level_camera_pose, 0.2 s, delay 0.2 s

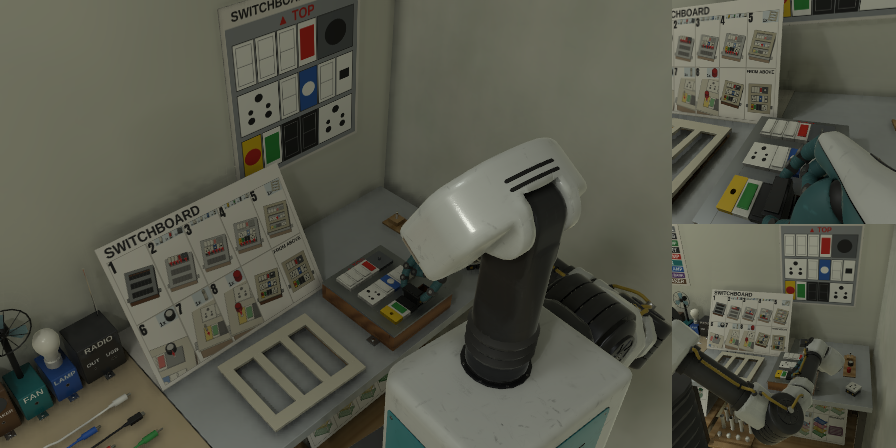R 167 972 995, -48 75 -45, -68 0 74, 25, tips 15 19 124, 15 73 125, 6 45 63, -10 43 56, -22 42 51. Base. Camera 1051, 0 63 78, 100 0 0
R542743499452575455432500574025t500500500i500500500m500500500r500500500l500500500 B500500500

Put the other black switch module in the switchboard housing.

R542745499452575456432500574010t502524494i503477494l501500500
